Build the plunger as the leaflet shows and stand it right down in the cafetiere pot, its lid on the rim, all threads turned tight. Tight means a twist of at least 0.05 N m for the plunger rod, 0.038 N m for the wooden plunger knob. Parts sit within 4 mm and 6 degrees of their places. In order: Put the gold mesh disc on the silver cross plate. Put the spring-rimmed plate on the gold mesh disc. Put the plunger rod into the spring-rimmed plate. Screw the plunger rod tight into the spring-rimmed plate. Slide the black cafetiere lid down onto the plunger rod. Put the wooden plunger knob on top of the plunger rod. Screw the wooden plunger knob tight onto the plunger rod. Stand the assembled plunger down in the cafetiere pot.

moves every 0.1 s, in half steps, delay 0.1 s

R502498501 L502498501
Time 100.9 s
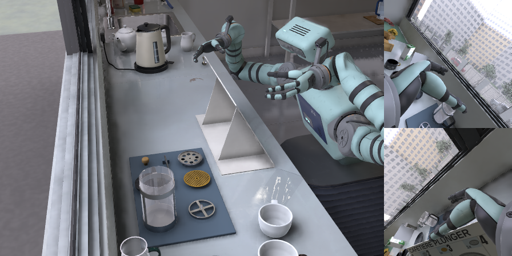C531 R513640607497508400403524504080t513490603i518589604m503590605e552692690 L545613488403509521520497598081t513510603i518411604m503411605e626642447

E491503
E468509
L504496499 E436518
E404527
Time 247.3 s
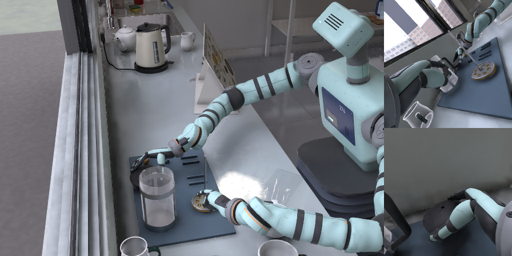C531 R458705521462556427409493542080t513488602i518587605m503591605e536682606 L506696465469586540566549443000t528434579i524408602m505466554e605673419

R555430513496470499500e498460562
R565424513496464499500e499452566
R564422502494462501500e499446554
R556422489494460501500
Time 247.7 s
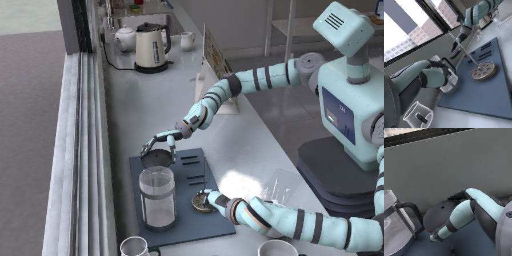C531 R470690523478554419403493522080t513488602i518587605m503591605e536674620 L506696466469586540566549443000t528434579i524408602m505466554e605674419

R546422470494458499500i498496501m502494500
R540422455494460499500
R534424444494462501500
R530430439494466501500
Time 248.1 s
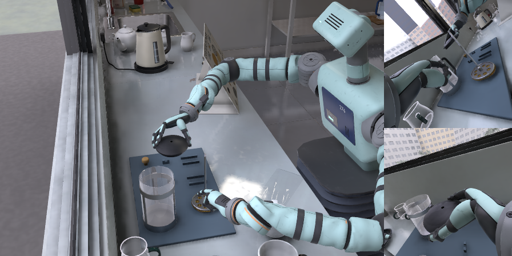C531 R481674516503550413400493493080t513488602i518587605m503592605e534660623 L506696466469586540566549443000t528434579i524408602m505466554e605674419

R533448450496474501500
R537468463498484500500
R542486469498492500500
R548496474
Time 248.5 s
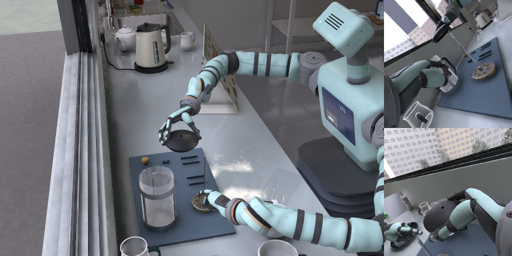C531 R489663505520548414404492474080t513488602i518587605m503592604e532651617 L506696465469586540566549443000t528434579i524408602m505466554e605674419

R550502476
R550502476
R545502480e498510488
R538502485
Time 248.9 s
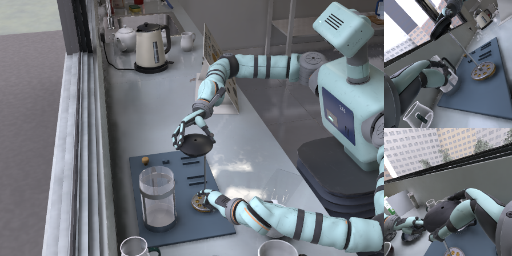C531 R499664499520547414404492473080t513488602i518587605m503592604e532654614 L506696466469586540566549443000t528434579i524408602m505466554e605673419

R523500493500498500500
hold
R502496502
hold
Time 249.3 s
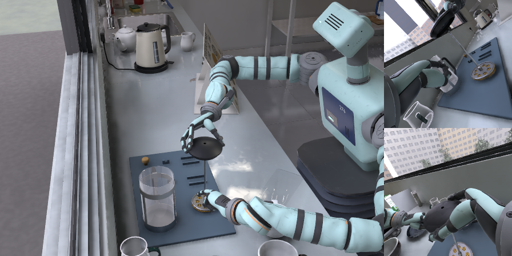C531 R504665496521547414404492472080t513488602i518587605m503592604e532655613 L506696465469586540566549443000t528434579i524408602m505466554e605674419

R502498502
R503506504496500497500
R505512507492500497500
R505514507492500497500
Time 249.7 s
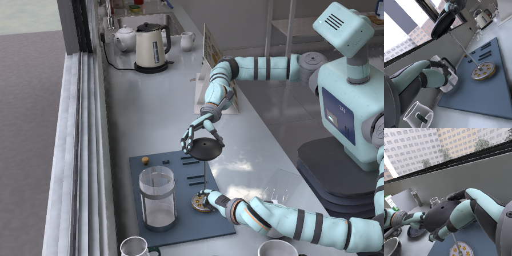C531 R504666497522545414404493472080t513488602i518587605m503592604e532656613 L506696465469586540566549443000t528434579i524408602m505466554e605674419

R503514506494500497500
R503512504
R504508503t499506501m503493501
R504506503
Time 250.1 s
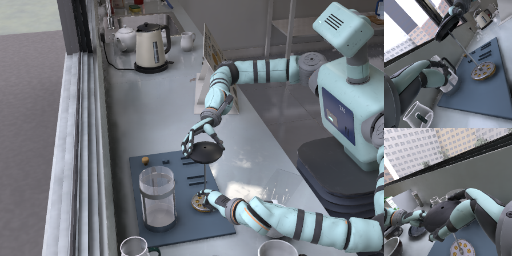C531 R504669497522542412404493472080t513488602i518587605m503592604e532661614 L506696466469586540566549443000t528434579i524408602m505466554e605674419

R504506503
R502506502
R502506502
hold
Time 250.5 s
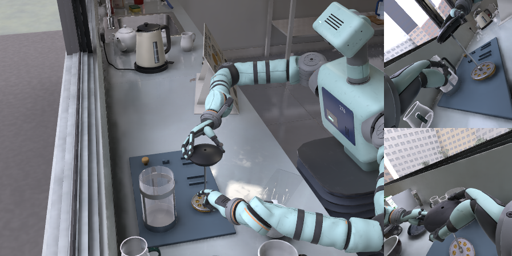C531 R504671497522542412404493472080t513489602i518587605m503592604e532663615 L506696465469586540566549443000t528434579i524408602m505466554e605674419

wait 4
R504498503
hold
hold
Rt501506502
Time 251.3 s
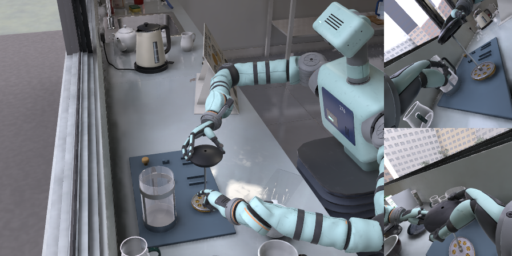C531 R505672498522542412404493472080t512489602i518587605m503592604e533664615 L506696465469586540566549443000t528434579i524408602m505466554e605674419

hold
R502498502t501508502m502491502 L502494502
R502508502498502500500t500513503i498495502m502490502 L500480500e494486499
R504522503498504500500 L500464498500498500500
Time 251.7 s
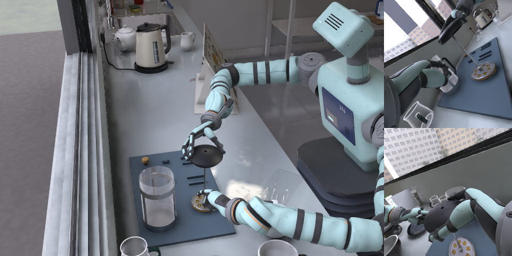C531 R504672497522542412404493473080t513488602i518587605m503591605e533664615 L506696465469586540566549443000t528434579i524408602m505466554e605673419

R504534503500504500500i498493501 L501452496498496498500
R504544503500506500500i498493502 L499444496498496498500
R504550503500506500500 L494444497499490496500
R504550503500506500500 L492448501497484492500
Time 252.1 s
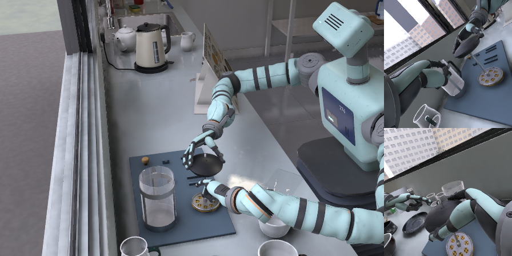C531 R505681498519542411403493476080t513489602i518587605m503591605e534672614 L505685464469587538569548445000t528434579i524408602m505466554e604667418

R504550503500506500500e515542494 L491454505494476487500
R504550503500506500500e515542494 L491458509490468483500
R504550503500506500500e517546492 L488458513488462480500
R504550503500506500500e519546492 L486462512489460478500
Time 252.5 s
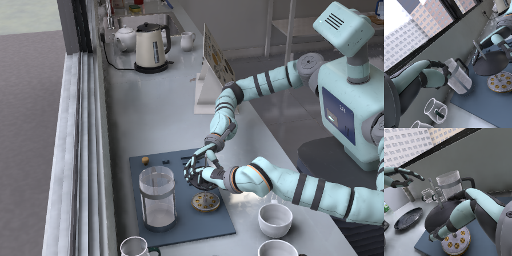C531 R505693498515542411402494481080t513489602i518586605m503591605e537682613 L502677465473592527584536459000t528434579i524408602m505466554e603654418

R502546502500508500500e519542492 L484462512491458479500
R502546502500506500500 L484464512491456479500
R502536502500504500500 L484464512489456478500
R502524502t500508502i500491501m499491499 L484462512489458478500
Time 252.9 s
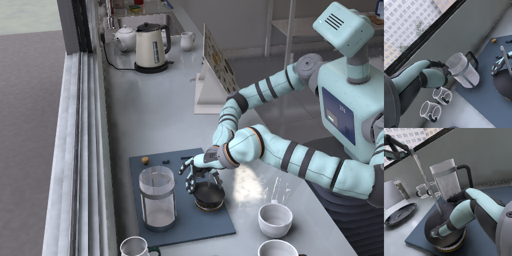C531 R505704498511542410401494485073t513497604i516581607m505584606e542692612 L499669466483598513597519486000t528434579i524408602m505466554e596641422

R502516502500502500500t500509502i501489499m498493499 L484464512489460478500
R502512500t498509502i501490499 L484468512488460480500
R502514500t495509502m499494500 L489474511492468485500
R502516500t494509501i500497499m499492500 L493482507495478489500
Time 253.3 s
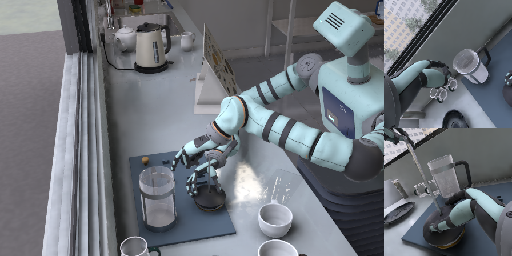C531 R505707498510542410401493486061t520502606i517569606m505581605e544695612 L496662468496600502599504516000t528434579i524408602m505466554e586632432

R500514498t492509500 L496492501497488494500
hold
L500498500
hold
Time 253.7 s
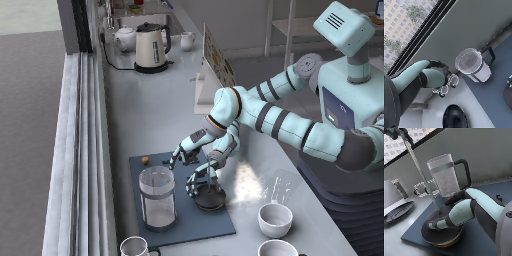C531 R505708498510541409401494486060t524503606i517568605m506582605e544696612 L495661468500600500597500523000t528434579i524408602m505466554e582629437

hold
hold
L500500498
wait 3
R502500498t494506501i500500501m498492500
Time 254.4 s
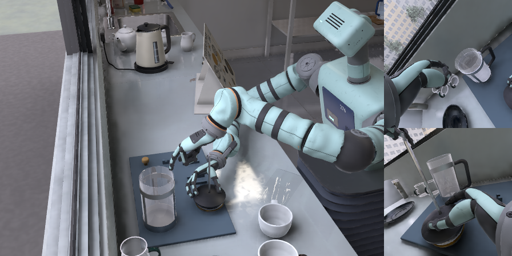C531 R505708498510541409401494486060t524502606i517568605m506582605e544696612 L495661468500600500597500523000t528434579i524408602m505466554e582629437

R502490498t494500501i500507501m498497501
R502482498t493492499i500514500m498502500
R504476499504500503500t492494498m499501500
R511474495510500503500t492490497i500513498m500507500
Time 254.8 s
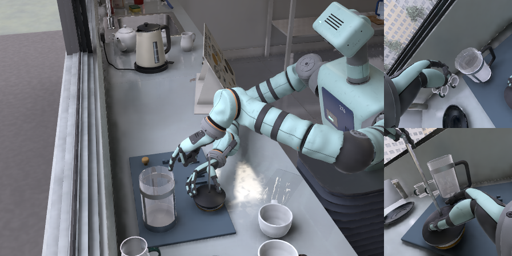C531 R505707498510542410401494486064t520501606i517575607m504581605e543695612 L494661468500600500597500523000t528434579i524408602m505466554e582629436

R515478494518502504500t495488496i500513496m500512498e479462489
R515484494520502505500t497484494i500515493m500516495e478462487
R511488495518500502500t503483491i500514492m500516491e484470486 L502498500
R506492497t502488493i500512493m500511493e491482491
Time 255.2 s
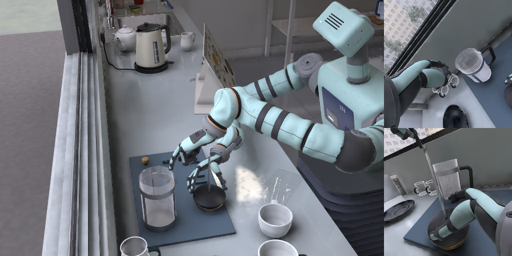C531 R507703497508552415401492486080t513487602i517592603m504593603e540689610 L495661468500600500597500523000t528434579i524408602m505466554e582629436

R504494501504500501500t499494496
Rt498498498
hold
R502498500
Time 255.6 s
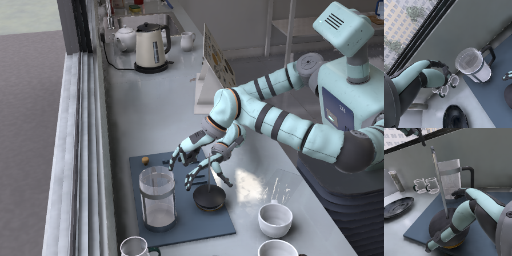C531 R508702496507556418401492486080t513475595i517603596m504603597e538687609 L495661468500600500597500523000t528434579i524408602m505466554e582629436

R503498496 B500500499
R505498493500498500500 B500499497
R506496487 B499498494
R506496483500496500500 B499498492
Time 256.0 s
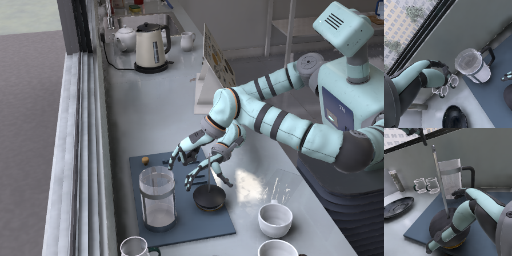C531 R508702496508556418401493486080t513475595i517603596m504604596e539687609 L494661469500600500597500522000t528434579i524408602m505466554e582629437

R509496477 B499498490
R509498471500496500500 B498497488
R512498467500494500500 B498496486
R511496465498492500500 B498496485
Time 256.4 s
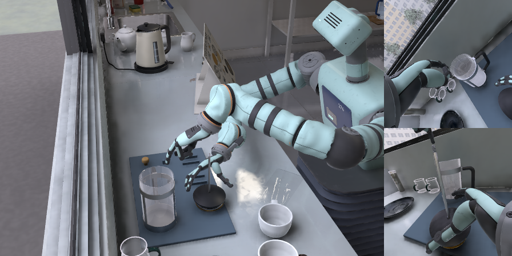C531 R508702496508557418401493486080t513475595i517603596m504604596e540686608 L492661475500600500598500519000t528434579i524408602m505466554e579629440

R511496461498492500500 B498495483
R513496455500494500500e495490458 B498495481
R515496453500494502500e495488456 B497495480
R516498451500492502500 B497495479
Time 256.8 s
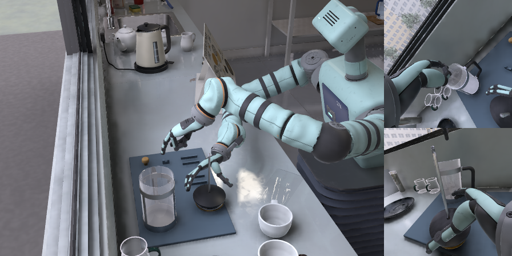C531 R507702496508556418401493486080t513475595i517603596m504604596e543685608 L488661487500600500599500514000t528434579i524408602m505466554e573629446

R517496448500490500500 B497494478
R517496446500490500500 B497494478
R516496446500492500500 B497494477
R517496446500492500500 B497494477
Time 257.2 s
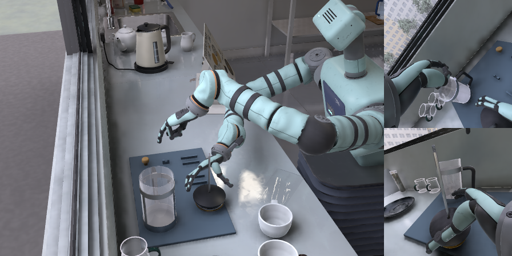C531 R508702496508556418401493485080t513475595i517603596m504604596e547683607 L485661500500600500600500507000t528434579i524408602m505466554e567629454

R518496445500492500500 B497494477
R517496445500492500500e503480448 B497494477
R516496449498492500500e502478450 B497494478
R517496450498492502500 B498494479
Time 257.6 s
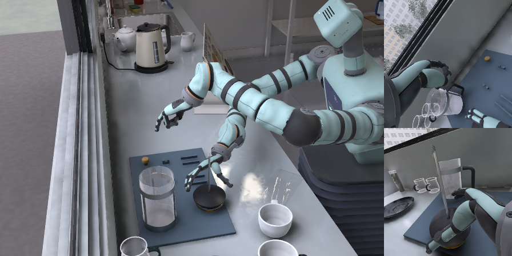C531 R507702496508556418401493486080t513475595i517603596m504604596e552680605 L483661515500600500600500500000t528434579i524408602m505466554e561629463

R517496452500492502500 B498495479
R512496456500492500500 B497495480
R514496458500494500500 B497495482
R514494461500494500500 B498495484
